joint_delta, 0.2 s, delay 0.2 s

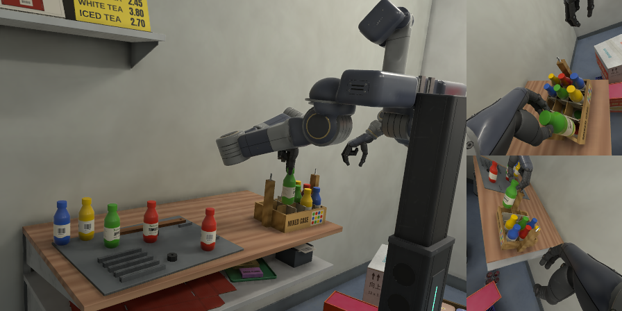R joints 92 63 -59 84 89 -93 -54, 390 -481 249, 0 0 -100, 78 63 0, 38, tips 15 21 124, 24 73 125, 7 73 125, -9 40 66, -21 39 60. L joints 10 71 -76 97 51 -75 35, 440 -106 241, -1 0 -100, -68 74 1, 23, tips 15 -28 124, 24 -66 125, 6 -65 125, -10 -43 56, -22 -41 51. Torso joints 700. Base. Camera -504 1070 564, 72 -67 -19, -67 -74 8

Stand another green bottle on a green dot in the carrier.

R500500500503500500503501t500500500i500499500m500499500r500500499l500500499 L398511500411489533502485t501486496i499507498m500506498r500501500l501501501 B500500500
